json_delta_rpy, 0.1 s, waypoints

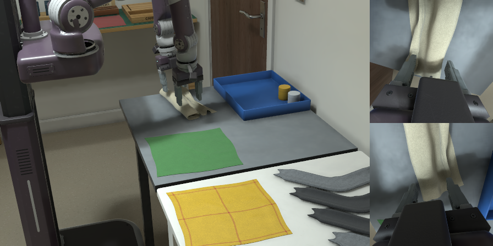R 427 -52 56, 4 13 -99, 99 15 6, 64. L 408 87 56, 8 -12 -99, -99 -15 -7, 64. Base. Camera 21 -1671 766, 21 88 -43, 97 -25 -5

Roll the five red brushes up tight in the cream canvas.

{"right": {"position": {"x": -3.1, "y": -0.4, "z": -0.6}, "rotation": {"roll": -2.3, "pitch": -4.3, "yaw": 0.1}}, "left": {"position": {"x": -6.1, "y": 0.4, "z": -0.7}, "rotation": {"roll": 3.3, "pitch": -3.6, "yaw": 0.4}}, "base": {"forward": -0.6, "left": 0.0, "turn_left": 0.0}}
